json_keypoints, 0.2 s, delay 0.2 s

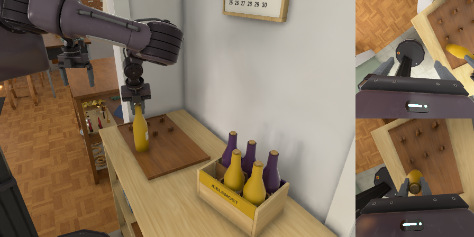R 426 -114 196, 16 20 -97, 79 -61 1, 28. L 305 108 304, 0 0 -100, 49 -87 0, 110. Base. Camera -168 -887 660, 65 60 -47, 67 -74 -3
{"right": {"points": [406.6, -137.9, 311.7, 407.1, -99.0, 195.6, 445.2, -128.7, 195.9]}, "left": {"points": [305.1, 108.2, 423.6, 336.7, 51.8, 303.4, 272.4, 164.8, 303.8]}, "base": [0.0, 0.0, 0.000]}

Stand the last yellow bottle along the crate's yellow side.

{"right": {"points": [407.5, -139.4, 328.8, 418.9, -108.8, 212.9, 435.1, -121.4, 212.9]}, "left": {"points": [305.5, 108.2, 423.5, 337.1, 51.7, 303.4, 272.9, 164.7, 303.6]}, "base": [-0.1, 0.0, 0.000]}
